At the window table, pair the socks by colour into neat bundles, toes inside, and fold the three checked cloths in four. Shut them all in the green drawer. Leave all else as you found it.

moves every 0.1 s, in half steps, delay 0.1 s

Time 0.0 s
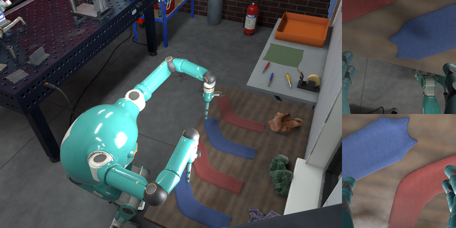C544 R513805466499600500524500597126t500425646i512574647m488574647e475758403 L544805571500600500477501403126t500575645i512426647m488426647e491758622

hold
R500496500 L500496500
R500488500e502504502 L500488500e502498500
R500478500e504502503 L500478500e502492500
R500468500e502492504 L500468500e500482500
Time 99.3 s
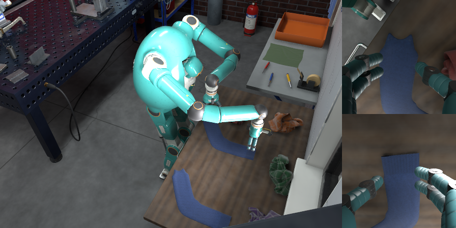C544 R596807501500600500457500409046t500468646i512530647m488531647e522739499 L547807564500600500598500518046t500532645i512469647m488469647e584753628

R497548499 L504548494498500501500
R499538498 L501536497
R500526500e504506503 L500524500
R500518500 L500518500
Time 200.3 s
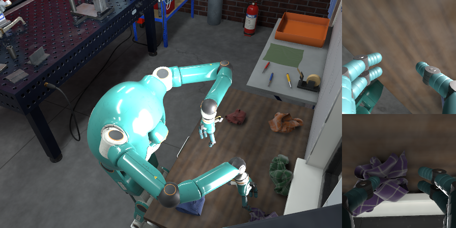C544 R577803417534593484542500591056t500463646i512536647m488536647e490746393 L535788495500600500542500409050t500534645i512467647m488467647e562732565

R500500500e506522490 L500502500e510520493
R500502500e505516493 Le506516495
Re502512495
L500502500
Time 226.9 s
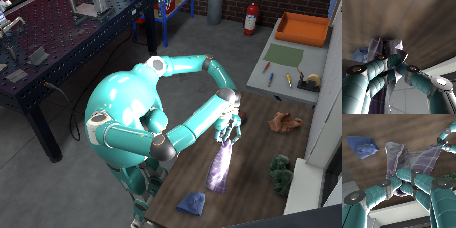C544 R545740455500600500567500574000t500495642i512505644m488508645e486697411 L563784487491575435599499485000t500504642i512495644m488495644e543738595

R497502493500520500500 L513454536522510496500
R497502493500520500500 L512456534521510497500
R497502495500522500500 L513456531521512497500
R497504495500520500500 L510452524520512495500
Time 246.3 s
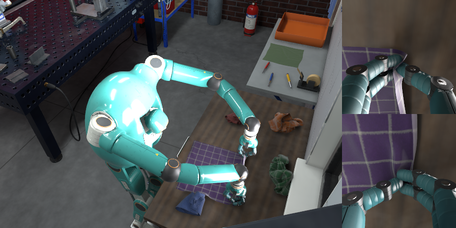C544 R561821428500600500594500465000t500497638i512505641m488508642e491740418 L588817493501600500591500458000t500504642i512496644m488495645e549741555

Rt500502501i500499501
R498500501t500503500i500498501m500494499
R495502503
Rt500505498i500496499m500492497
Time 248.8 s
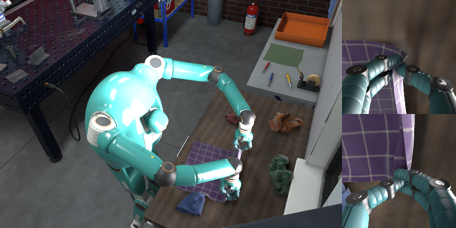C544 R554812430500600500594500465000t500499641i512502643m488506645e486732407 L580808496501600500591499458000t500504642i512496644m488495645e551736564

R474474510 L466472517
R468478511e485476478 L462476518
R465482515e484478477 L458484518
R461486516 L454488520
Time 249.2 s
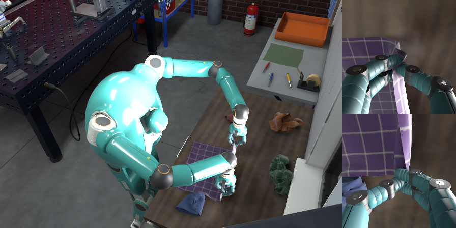C544 R548806433500600500594500465000t500499641i512502643m488506645e483727402 L573801500501600500591499458000t500504642i512496644m488495645e551733570

R457492516 L453490523
R459486516 L455486522
R460488517 L452490521
R460492517 L451492522
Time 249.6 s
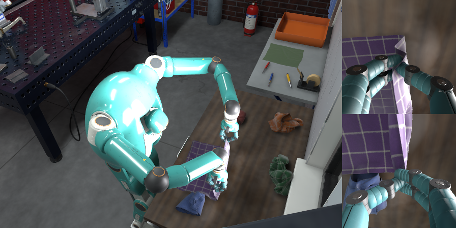C544 R540803436500600500594500465000t500499641i512502643m488506645e479724397 L563798504501600500591499458000t500504642i512496644m488495645e550731577

R460500517 L453502523
R459508516 L455512522
R459514516 L455516522
R460514517e489498492 L455516522
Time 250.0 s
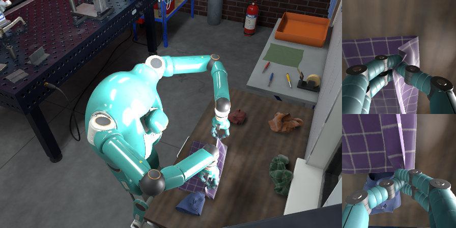C544 R531803440500600500594500465000t500499641i512502643m488506645e476724393 L552799508501600500591499458000t500504642i512496644m488495645e549731582

R460512517 L454516520
R460512517 L455516522
R460516515 L457518521
R465516515 L460520517e496506511
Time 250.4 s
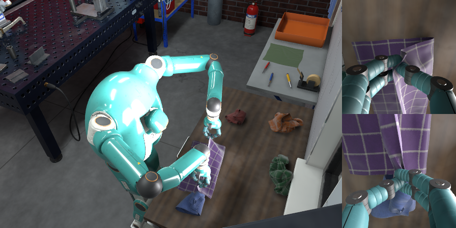C544 R522805443500600500594500465000t500499641i512502643m488506645e473724391 L542802513501600500591499458000t500504642i512496644m488495645e547733587

R472518511 L467522514
R476520510 L473524513
R479520508 L475526512
R479520508 L475526512
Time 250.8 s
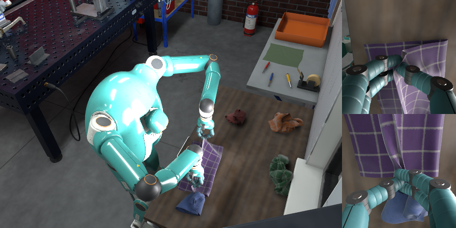C544 R515809446500600500594500465000t500499641i512502643m488506645e472726390 L534807516500600500591500458000t500504642i512496644m488495645e546735589

R483518506 L478520510
R487512506 L486514507
L493506503
R498502501
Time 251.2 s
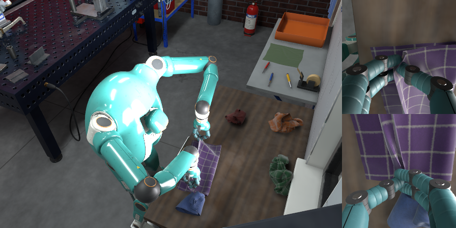C544 R511813447500600500594500465000t500499641i512502643m488506645e471729390 L530811518500600500591500458000t500504642i512496644m488495645e545738590

hold
hold
R498502501 L496504502500498500500
R496504502500498500500 L493506503500496500500
R495508503 L488510503500494500500
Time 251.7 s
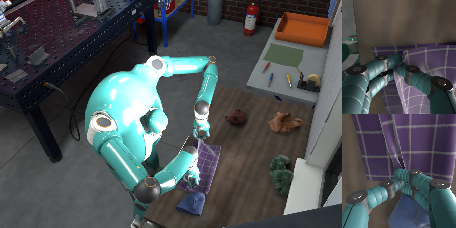C544 R511813448500600500594500465000t500499641i512502643m488506645e471729390 L529812518500600500591500458000t500504642i512496644m488495645e545738590

R493510503500498500500 L487512504500492500500
R491512504500496500500 L487512504500490500500t500483491
R491512504 L487512506500490500500
R491512504500498500500 L487514506500492500500
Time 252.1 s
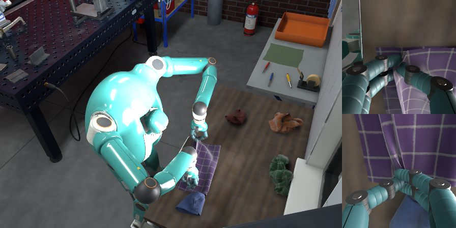C544 R509815448500600500594500467000t500499641i512502643m488506645e471730390 L526814519500600500593500464000t500504642i512496644m488495645e544741590

R493512503500498500500 L487514504500494500500t500483490
R493512503 L487514504500496500500i500513494m500515493
R493512503 L489516505
R493510503 L491514504500498500500
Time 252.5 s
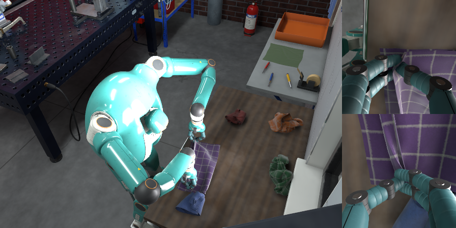C544 R507818449500600500595500469000t500499641i512502643m488506645e470732390 L524817520500600500595500468000t500503643i512495644m488495645e543743591

R495508504 L495510503m500515492
hold
hold
Ri500490495 L500500500
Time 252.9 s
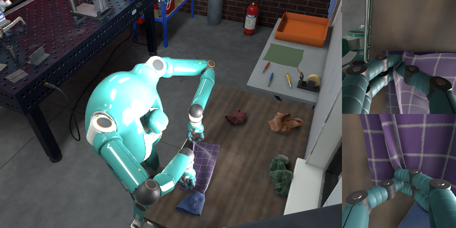C544 R506820450500600500595500469000t500499641i512502643m488506645e470733390 L522819521500600500595500469000t500503643i512495644m488495645e543745591

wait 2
Rt500508496i500494497m500489495
R497500499t500497502i500503502m500498500 L498500501
R496500500t500489504i500509503m500505501 L496500502t500489494i500509496m500510495
R495500503t500486504i500512503m500507501 L496500502t500501500i500499500m500500499
R495500503t500484504i500514503m500509501 L496500502t500511502i500492502m500492501
R495500503t500492502i500511502m500506501 L496498502t500511502
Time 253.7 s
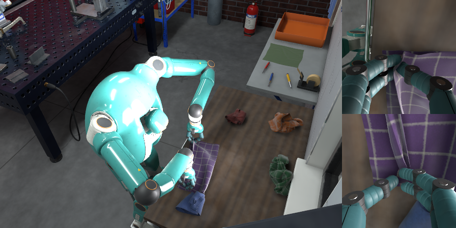C544 R506819450500600500595500468006t500488644i512510646m488511646e470733390 L521819521500600500595500469000t500505643i512494644m488494645e543745591

R494500501t500495500i500511501m500505500 L496498502t500514502i500488502m500488501
R494500501t500497500i500506500m500504500 L496498500t500507501i500494501m500494501
Rt500497500i500502500m500504500 L494500501t500506501i500494501m500494501
R496500502t500496500i500501499m500505500 Lt500504500i500496500m500495500
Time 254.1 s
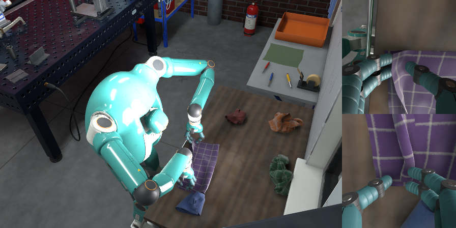C544 R504819451500600500595500469022t500481645i512521647m488518647e470734390 L521819521500600500595500469017t500518645i512484647m488484647e543745591

R495498503t500496500i500502500m500504500 L496500502t500504500i500495500m500495500
R494498501t500496500m500504500 L496498502
R494500501t500495500i500504500m500504500 L496498502t500504500i500496500m500496500
R495498503m500504500 L496498502t500504500i500496500m500496500
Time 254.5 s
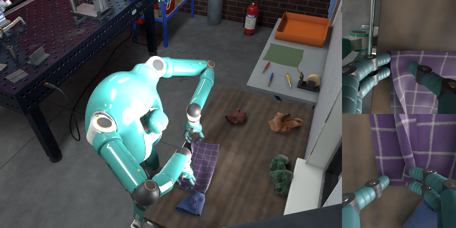C544 R503819451500600500595500468029t500476646i512523647m488522647e470733390 L520819522500600500595500469026t500522645i512479647m488479647e542746591

R495490503t500496500i500504500m500504500e503486501 L496490502t500504500i500496500m500496500
R496480502t500497500i500504500m500504500 L498482501t500503500i500496500m500496500
R498474501t500497500 L500474500t500502500
R496472502t500497500i500504500m500504500 L498472501t500503500i500497500m500497500
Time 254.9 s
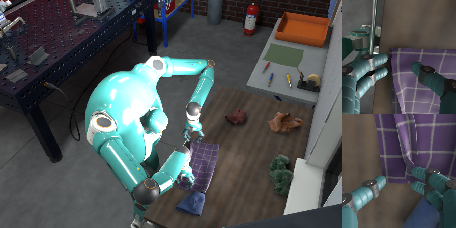C544 R502816451500600500595500468038t500472646i512527647m488527647e470731390 L519816522500600500595500469035t500526645i512475647m488475647e543744592

R496468502 L500470500e508476498
R498468501m500502500 L504470498t500502500i500498500m500498500
R505468497t500499500 L515470495500504500500
R514468491 L529468491500508500500t500501500i500498500m500498500
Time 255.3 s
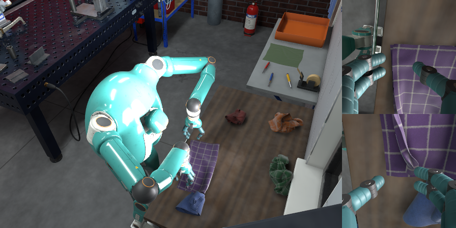C544 R502809451500600500595500468044t500469646i512530647m488530647e469727389 L520809522500600500595500469040t500529645i512472647m488472647e544740591

R517468490 L534468488501510502500t500501500m500499500
R518468491 L534466488501510502500t500502500m500499500
R518468491 L534468488500508500500
R515470490 L532470489500508500500i500499500m500499500
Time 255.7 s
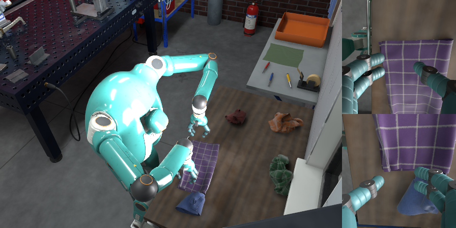C544 R506802449500600500595500468044t500469646i512530647m488530647e469723388 L527802519500600500593500462042t500530645i512471647m488471647e545734591

R512474492 L526474490500508500500
R509482496 L519482493
R505492497 L512490497500502500500
R502498499
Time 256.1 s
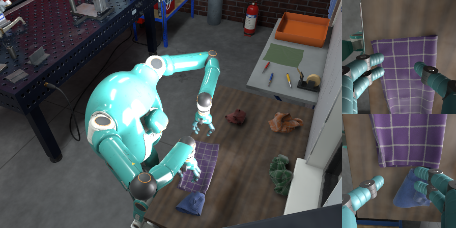C544 R508798448500600500595500468044t500469646i512530647m488530647e469719388 L532797517500600500591500458044t500531645i512470647m488470647e546730590

hold
hold
R502498495 L499502498500506500500
R501498488500502500500 L499504498500514500500
R502496481 L501506497500524500500
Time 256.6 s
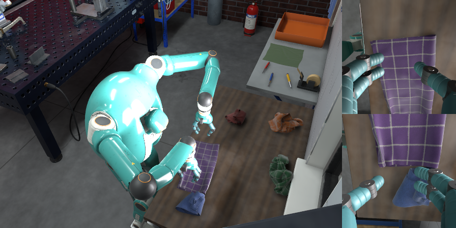C544 R508797448500600500595500469044t500469646i512530647m488530647e468719388 L532797517500600500590500456044t500531645i512470647m488470647e546730590

R503496479500504500500 L503506496500530500500
R504496476500504500500 L502508495500532500500
R504496476500504500500 L502508495500530500500
R505496473500504500500 L503508496500532500500
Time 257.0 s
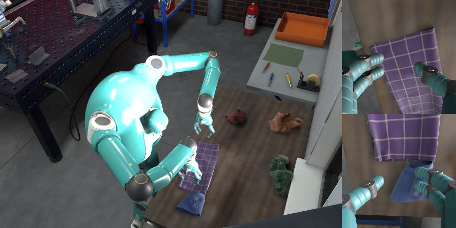C544 R509796443500600500594500466044t500469646i512530647m488530647e465718386 L533799517500600500579500439044t500531645i512470647m488470647e546731589

R504496476500504500500 L503506496499532498500e502494495
R504496476500504500500 L502506495500532500500
R504496476500504500500 L502506495500532500500
R503496474 L500508496500530500500
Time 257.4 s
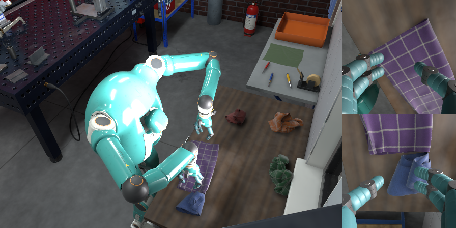C544 R510795438500600500593500463044t500469646i512530647m488530647e462717384 L533800516500600500562500422044t500531645i512470647m488470647e547730588

R503494474500504500500 L501508497500530500500
R504494476500504500500 L503508496500532500500
R504496476498504501500 L502506495500532500500
R504496476498504501500 L502506495500532500500
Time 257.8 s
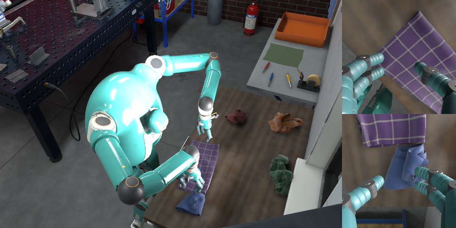C544 R511794432500600500592500461044t500469646i512530647m488530647e459716382 L534802515500600500542500409044t500531645i512470647m488470647e547731587

R504494476500504500500e488488494 L503508496500532500500
R504496476499504498500 L503512496500530500500
R505496478499504498500 L500516496500530500500
R503498479500506500500 L500520496500532500500
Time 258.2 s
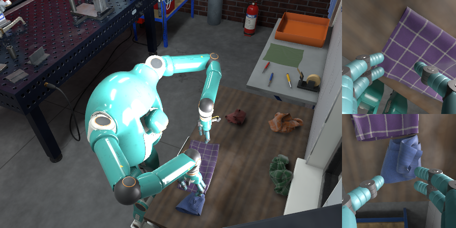C544 R512793427500600500591500458044t500469646i512530647m488530647e457714381 L534804514500600500519500402044t500531645i512470647m488470647e548731586

R503498479500506500500 L501524497500532500500
R501498479500506500500 L500526500500532500500
R501496479500506500500 L499526498498532501500
R504496480500506500500 L500524496498530501500e501504493
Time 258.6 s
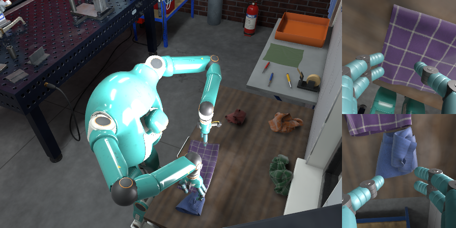C544 R513793422500600500589500454044t500469646i512530647m488530647e454714380 L534809513500600500495500400044t500531645i512470647m488470647e548734585

R504498480500506500500 L501524497500530500500
R503498483 L501520497499526498500
R501498488500502500500 L500514500500518500500
L500506500500508500500
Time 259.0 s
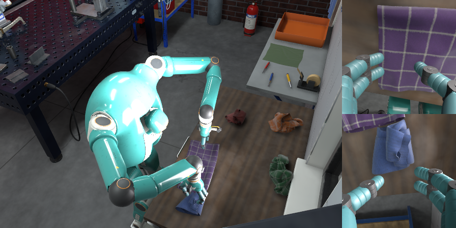C544 R513792418500600500587500451044t500469646i512530647m488530647e453714379 L534814513500600500473500404044t500531645i512470647m488470647e548735583

hold
hold
L500504500
L500508500
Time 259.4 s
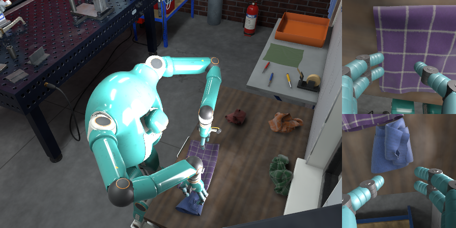C544 R513792417500600500587500450044t500469646i512530647m488530647e452714379 L534815513500600500469500405044t500531645i512470647m488470647e548735583

L500514500
L500516500
L500518500
L500518500
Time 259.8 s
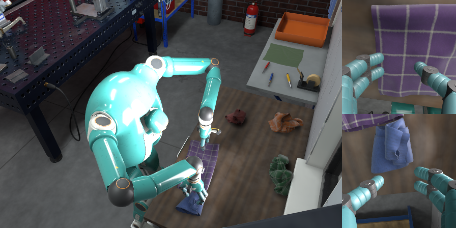C544 R513792417500600500587500450044t500469646i512530647m488530647e452714379 L534817513500600500469500405044t500531645i512470647m488470647e548737583

L500514500
L500510500
hold
hold
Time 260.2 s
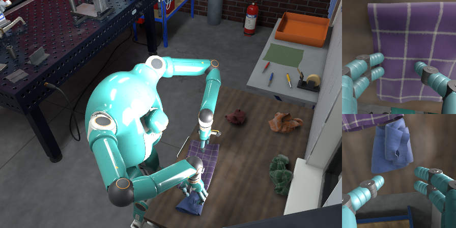C544 R513792418500600500587500450044t500469646i512530647m488530647e452714379 L534820513500600500469500405044t500531645i512470647m488470647e547739582

hold
L501502497t500498500i500502500m500502500
L500502496t500491498i500507499m500507499
Lt500482495i500514497m500514497
L498502496t500475491i500520494m500520494
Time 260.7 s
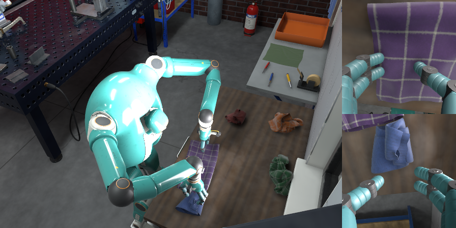C544 R513792418500600500587500450044t500469646i512530647m488530647e452714379 L534820512500600500469500405040t500529645i512471646m488472647e547739582

L498502496t500479492i500518494m500518494
Lt500508505i500497503m500497503
L498500496
Lt500512507i500491505m500491505
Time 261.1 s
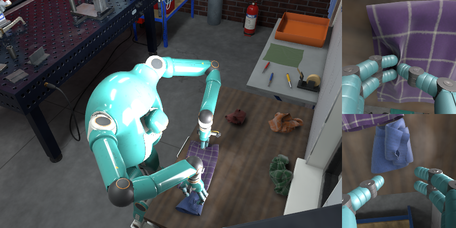C544 R513792417500600500587500450044t500469646i512530647m488530647e452714379 L534821512500600500469500405001t500507639i512489642m488489642e547739581

L500500496t500504502i500497502
hold
L499504498t500494498i500505499m500505499
L499504498t500487495i500510497m500510497
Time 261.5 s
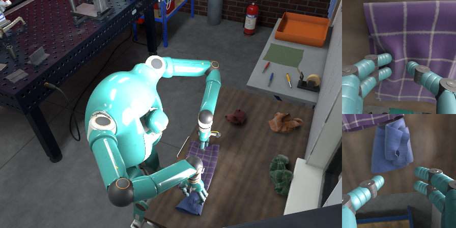C544 R513792417500600500587500450044t500469646i512530647m488530647e452714379 L534820511500600500469500405021t500519645i512481647m488481647e548740581

L498504496t500480491i500516494m500516494
Lt500480490i500516493m500517493
L501500497t500486493i500513495m500513495
L501500497t500490496
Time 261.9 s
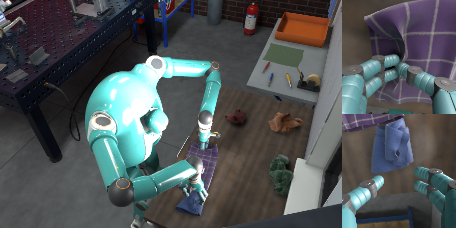C544 R513792417500600500587500450044t500469646i512530647m488530647e452714379 L533821510500600500469500405000t500504639i512493643m488493643e548740580

L498500496t500489495
L498500496i500510496m500511496
Lt500488494i500511495m500512495
L498500496
